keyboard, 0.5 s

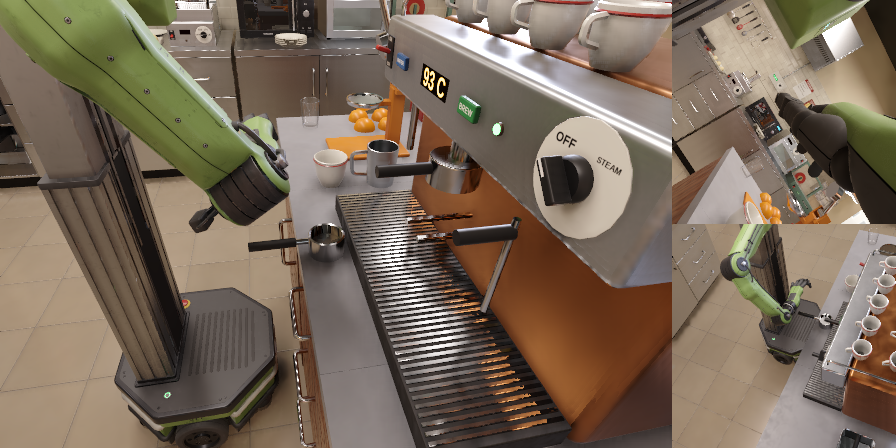R -105 286 555, 20 70 69, -40 -58 71, 0, tips 59 101 76, 25 120 114, 5 112 125, -13 87 119. Camera 488, 1 59 81, 100 -2 0

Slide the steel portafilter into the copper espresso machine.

> z3 thumb -4 -11 11 index 2 -15 12 middle 1 -66 10 ring 2 -32 7
